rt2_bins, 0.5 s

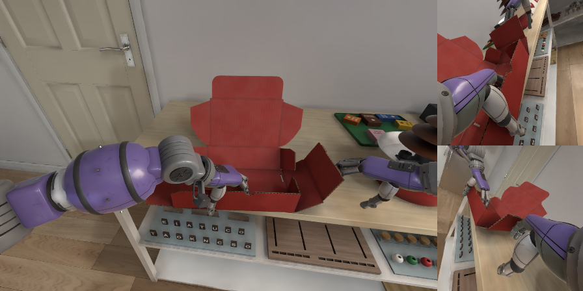R 563 -271 820, 20 27 -94, 57 75 34, 73, tips 15 3 124, 21 91 125, 4 90 125, -12 91 122. L 525 31 774, 4 -2 -100, -66 75 -4, 96, tips 16 7 124, 21 -106 124, 4 -108 125, -13 -107 121. Base. Camera 204 12 1197, 80 11 -59, 13 -99 0

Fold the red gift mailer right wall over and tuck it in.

0 128 136 130 128 128 128 63 128 128 128 128 128 128 128 128 128 128 128 128 128 128 128 128 128 128 0 128 128 128 128 128 128 128 130 128 128 128 128 128 128 128
